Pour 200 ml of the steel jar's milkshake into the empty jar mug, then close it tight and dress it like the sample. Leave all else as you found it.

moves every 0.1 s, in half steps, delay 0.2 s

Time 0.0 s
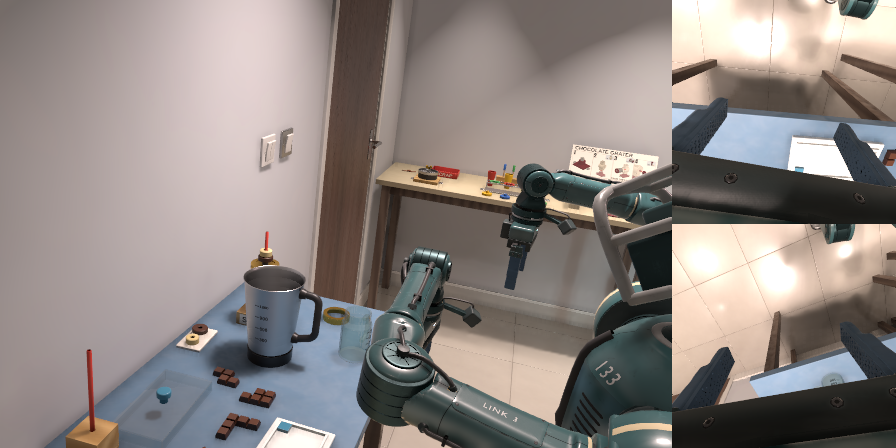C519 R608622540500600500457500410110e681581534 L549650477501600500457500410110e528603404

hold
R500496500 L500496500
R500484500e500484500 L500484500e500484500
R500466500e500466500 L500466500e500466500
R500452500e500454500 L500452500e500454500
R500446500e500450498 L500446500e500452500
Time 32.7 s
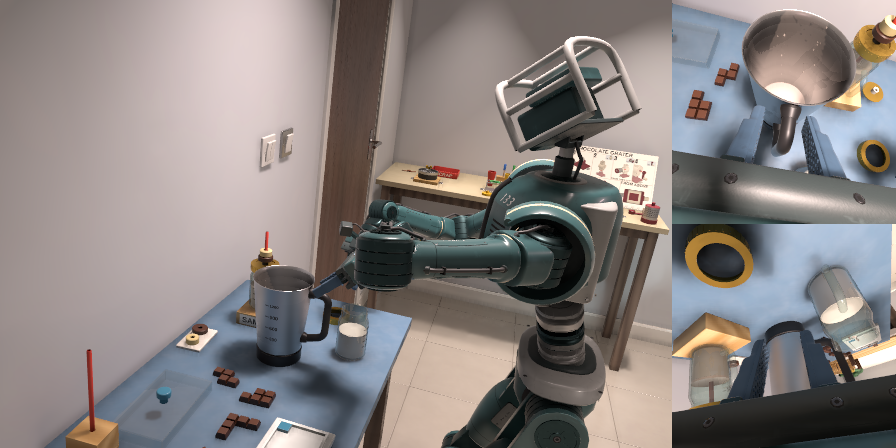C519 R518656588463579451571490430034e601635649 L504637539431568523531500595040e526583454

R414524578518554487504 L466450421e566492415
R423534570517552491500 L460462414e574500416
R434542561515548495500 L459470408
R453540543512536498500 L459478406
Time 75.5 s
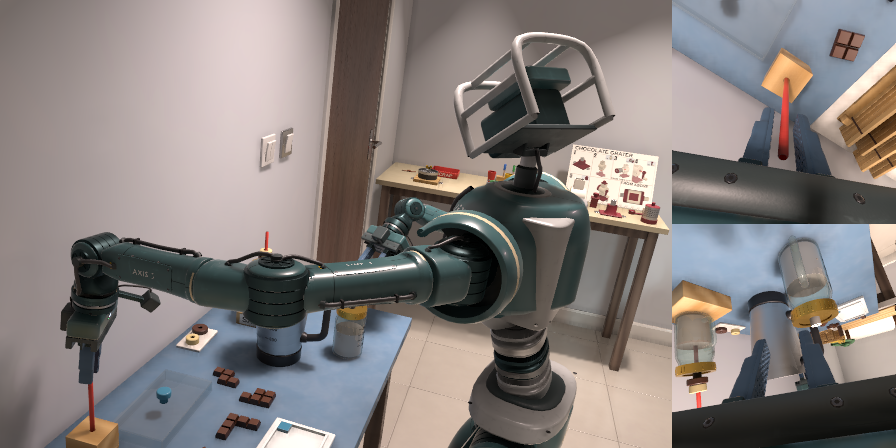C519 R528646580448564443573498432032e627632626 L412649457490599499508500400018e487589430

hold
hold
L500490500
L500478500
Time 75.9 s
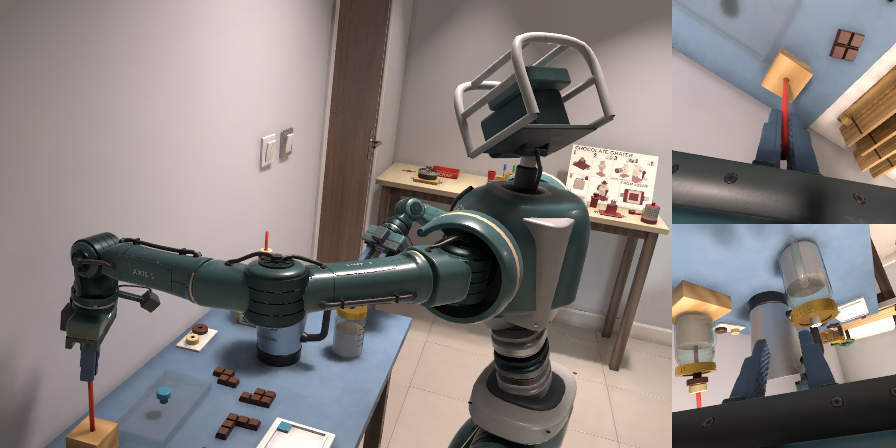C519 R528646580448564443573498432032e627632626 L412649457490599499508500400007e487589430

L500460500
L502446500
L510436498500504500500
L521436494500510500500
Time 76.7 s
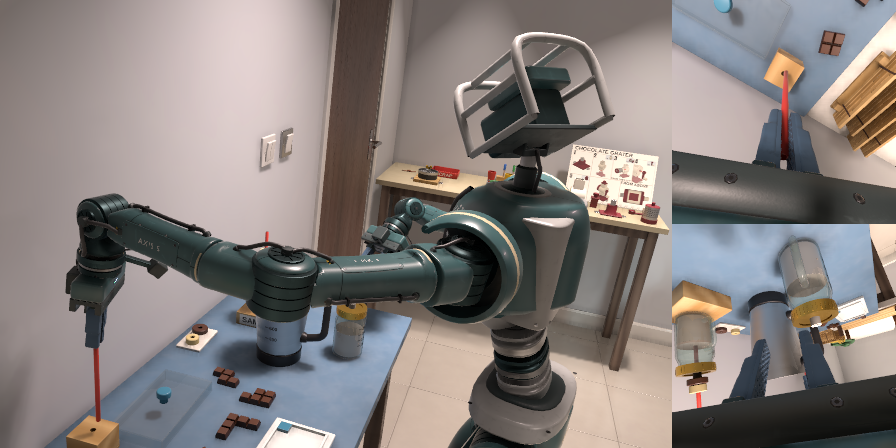C519 R528646580448564443573498432032e627632626 L416631456489599500500500400007e491584425

L605472520500544498500
L605476530500546498500
L605478540500546498500
L604482547500544498500
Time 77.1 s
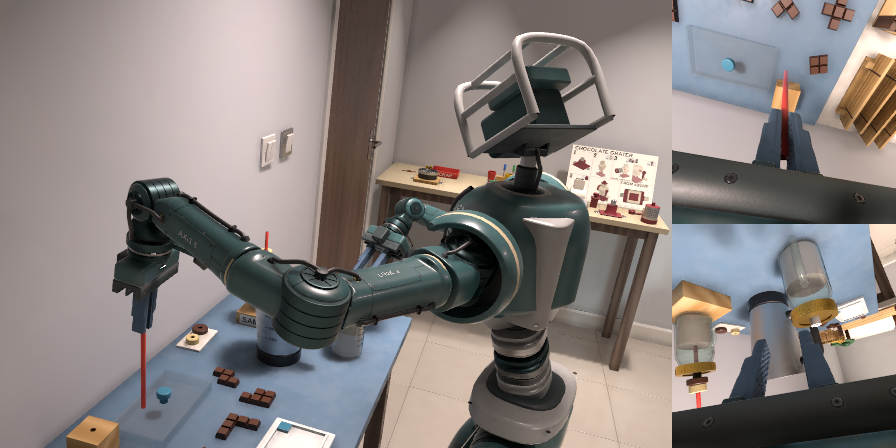C519 R528646580448564443573498432032e627632626 L437623457489599503471500404007e501585411

L601484553500544498500
L598486558500546498500
L595488564502546498500
L593490567502546498500
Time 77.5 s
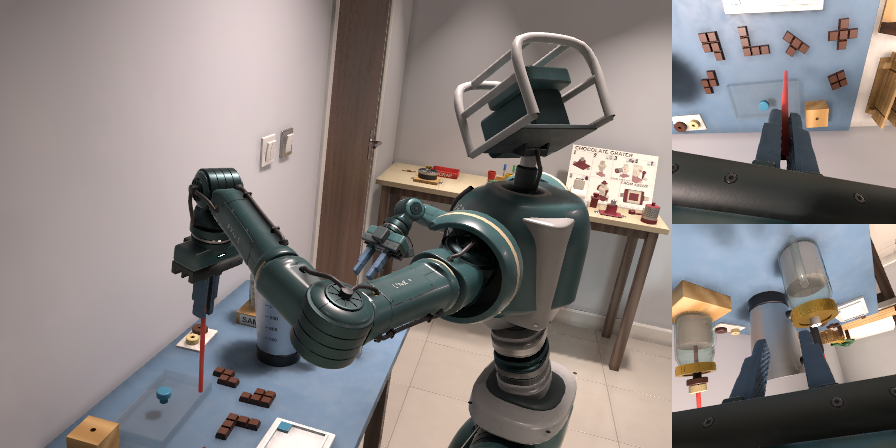C519 R528646580448564443573498432032e627632626 L459619466491599505442499419007e507586405

L591490569500546498500
L588490574500544498500e471478530
L587492578500544498500e464474535
L583494579500544500500e458470548
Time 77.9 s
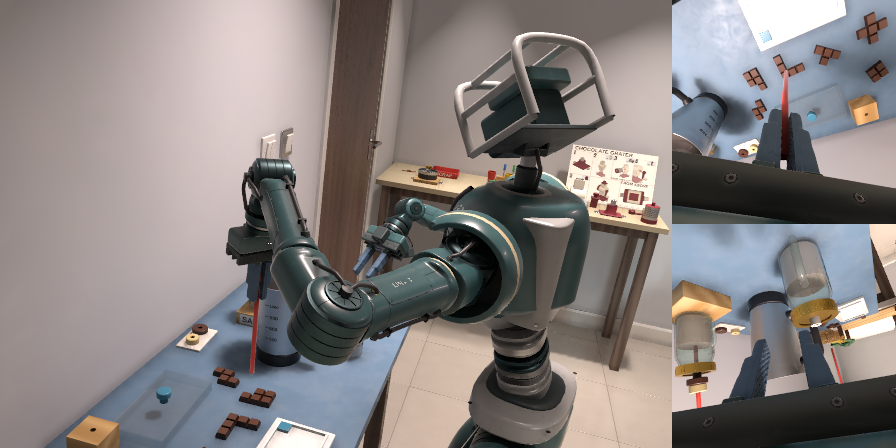C519 R528646580448564443573498432032e627632626 L479616479494599508418499443007e505585407

L581494581502546498500e452468563
L580494583502546498500e450464574
L577496588500546498500e447460593
L573496591500544500500e451460602
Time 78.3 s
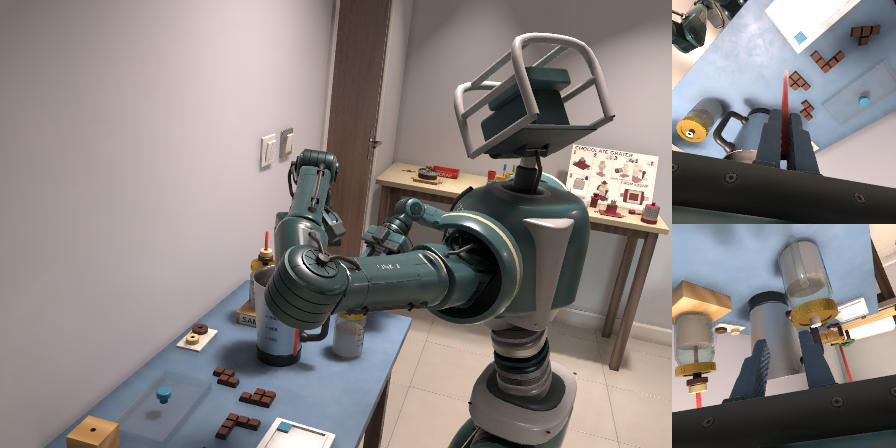C519 R528646580448564443573498432032e627632626 L497615496496600509404499472007e497579417

L569496591502544500500e459464611
L563496594502544498500e466470620
L558498597500544498500e476472628
L553498602500546498500
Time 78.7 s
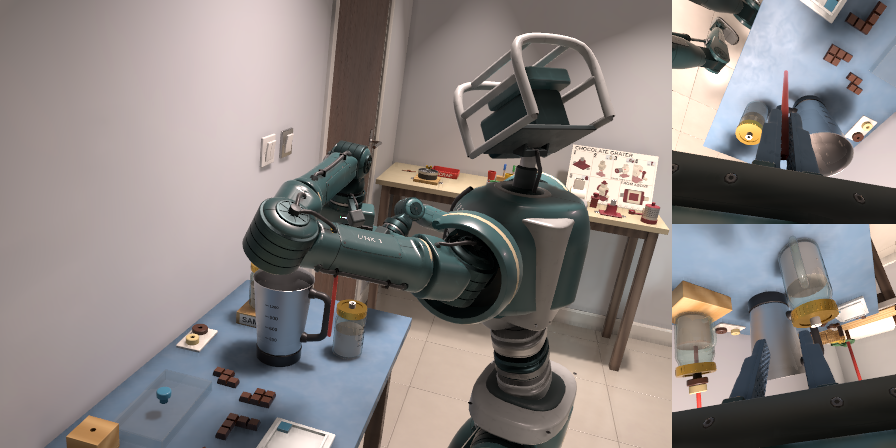C519 R528646580448564443573498432032e627632626 L513614514500600510400499505007e487570439

L543498606502546500500
L531500606502544500500
L518500602502542500500
L506498592502538500500e513504583
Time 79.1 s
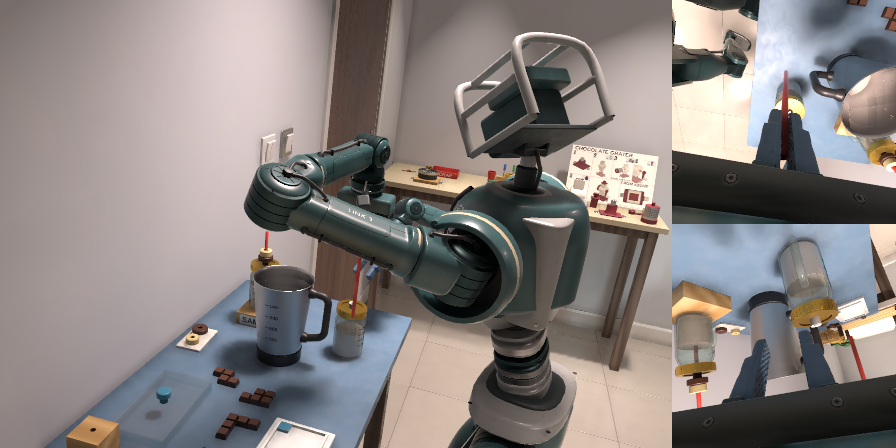C519 R528646580448564443573498432032e627632626 L524613535504600509408500538007e483566466

L496498572502528500500e512502559
L492500546500518500500
L494500521
L497500507502502500500
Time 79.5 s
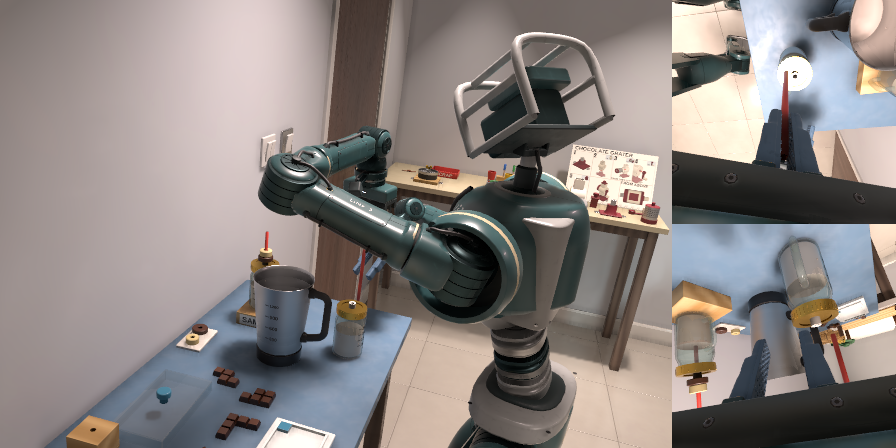C519 R528646580448564443573498432032e627632626 L527613554506600508421500562007e486566485

hold
hold
hold
L498502500
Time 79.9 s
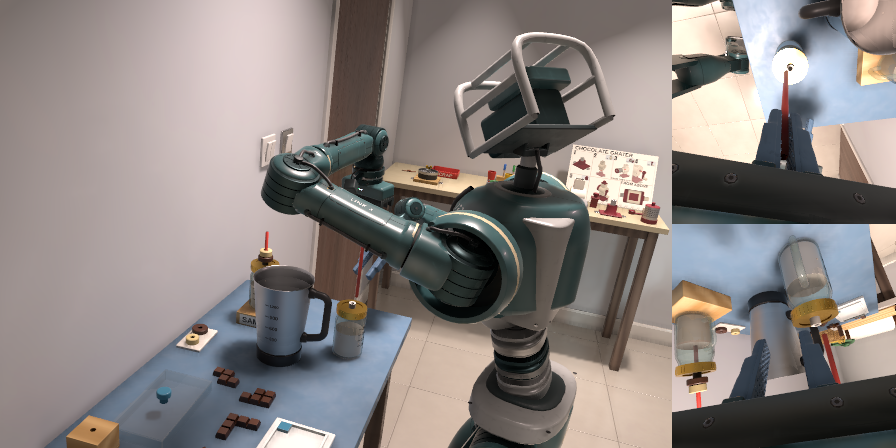C519 R528646580448564443573498432032e627632626 L526613557507599508424500565007e486567487

L498504500
L496506501
L494508503
L494508503502500500500
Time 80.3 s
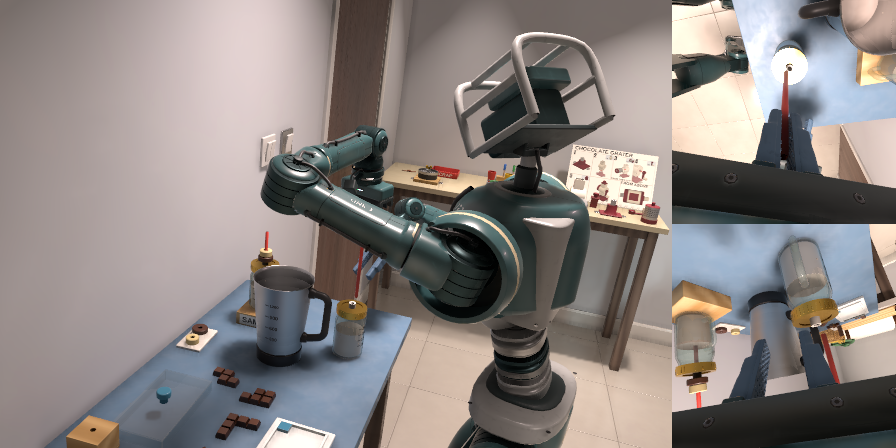C519 R528646580448564443573498432032e627632626 L526614557507599508424500565007e486567487

L494508501
L494510501
L496510501
L498510500
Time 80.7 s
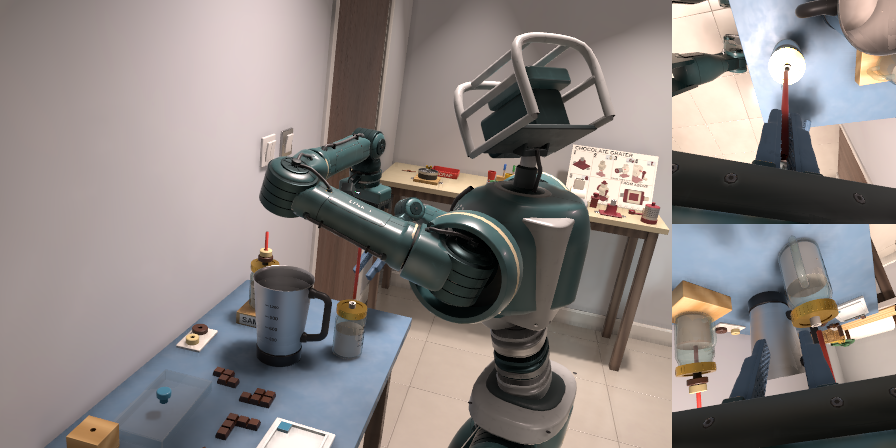C519 R528646580448564443573498432032e627632626 L525615558507599509424500564007e486568487

L500510500
L500510500
L500510500
L500510500
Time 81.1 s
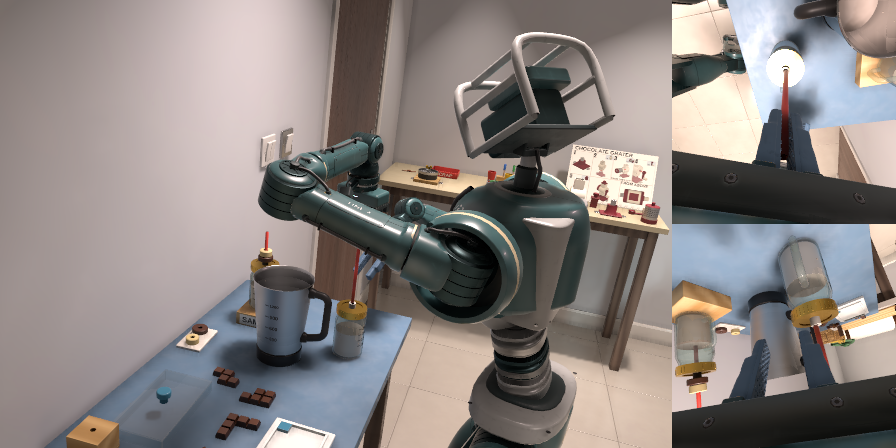C519 R528646580448564443573498432032e627632626 L524618558507599509424500564007e485570486

L500508502
L500506502
hold
hold
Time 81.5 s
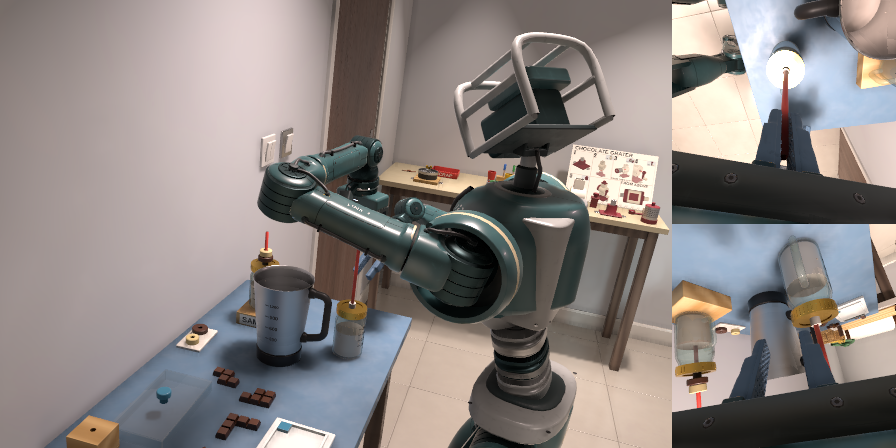C519 R528646580448564443573498432032e627632626 L524619558507599508424500565007e485571487

hold
L500510500
L498524500
L498544500502500500500
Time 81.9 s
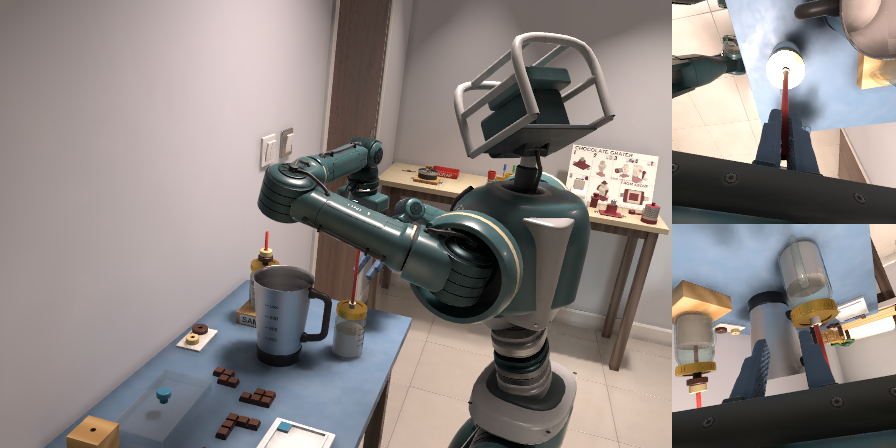C519 R528646580448564443573498432032e627632626 L524620558507599508424500565007e485571487

L498558500
L498570500e497528505
L498574500
L498572500
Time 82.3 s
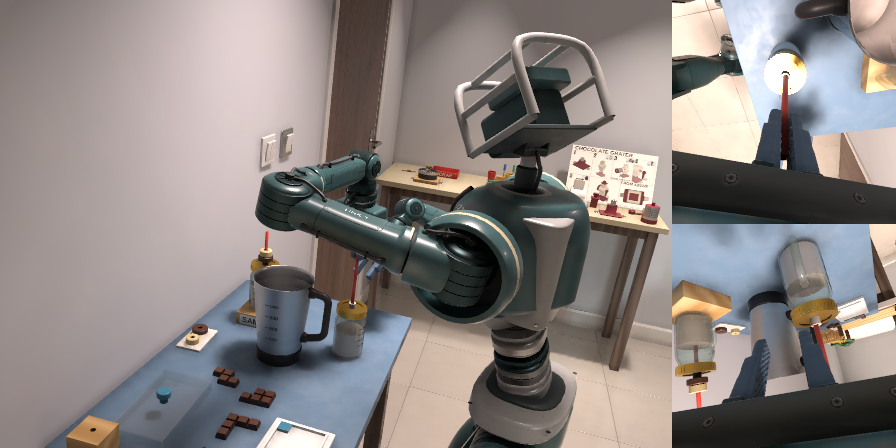C519 R528646580448564443573498432032e627632626 L524628558507599509424500565007e484576487

L498566500
L498554502
L500538502
L500524500
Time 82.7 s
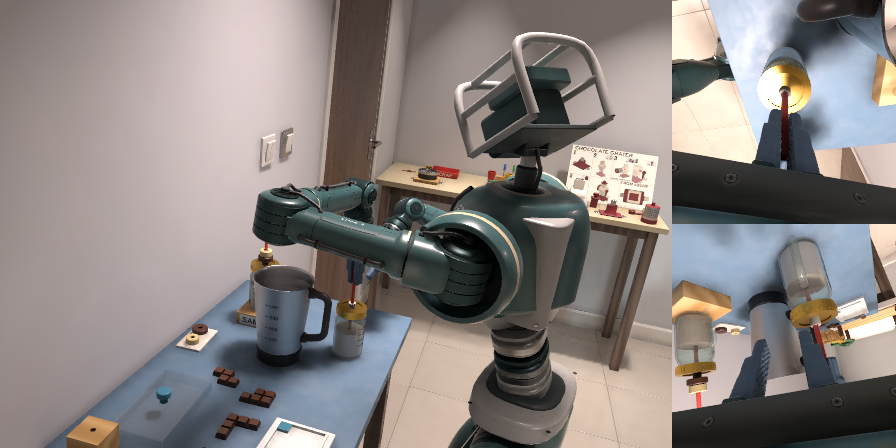C519 R528646580448564443573498432032e627632626 L524644558508599509424500565007e483583487

L500512500
L498508500
hold
hold
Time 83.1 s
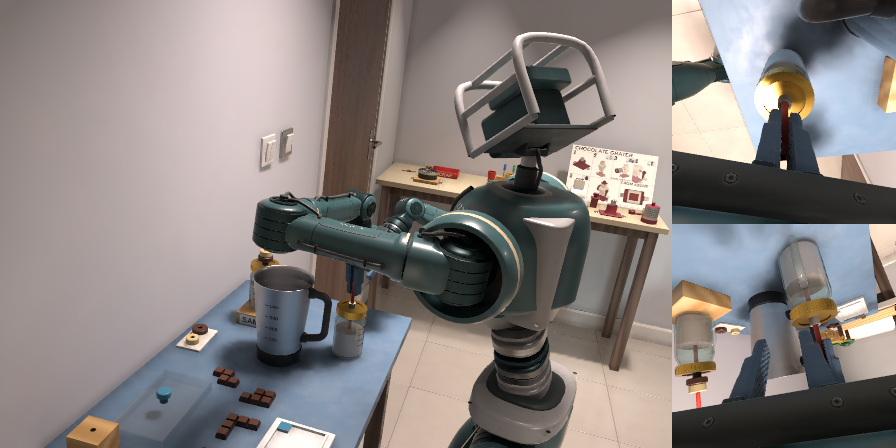C519 R528646580448564443573498432032e627632626 L525649558507599509424500565007e483586488

L498500500
hold
hold
hold
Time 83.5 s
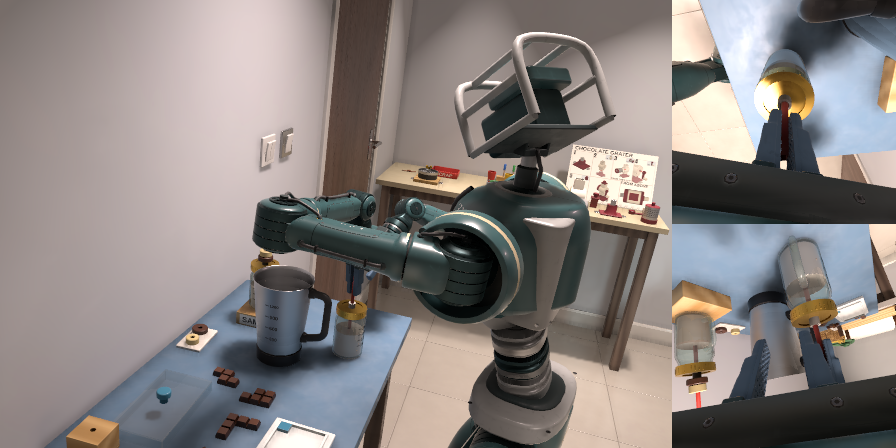C519 R528646580448564443573498432032e627632626 L525649558507599509424500565007e483586488

L500500500
hold
hold
hold
